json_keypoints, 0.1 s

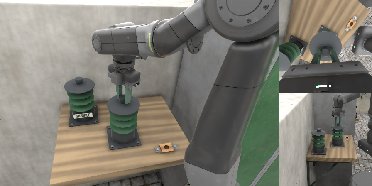R 457 -32 202, 0 0 -100, -99 -14 0, 30. Camera 19 290 596, 61 -56 -56, -64 -77 6
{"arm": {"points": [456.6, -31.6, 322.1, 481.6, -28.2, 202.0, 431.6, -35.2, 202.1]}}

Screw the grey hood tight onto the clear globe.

{"arm": {"points": [457.3, -31.4, 322.7, 467.4, -34.8, 202.7, 447.0, -28.2, 202.7]}}
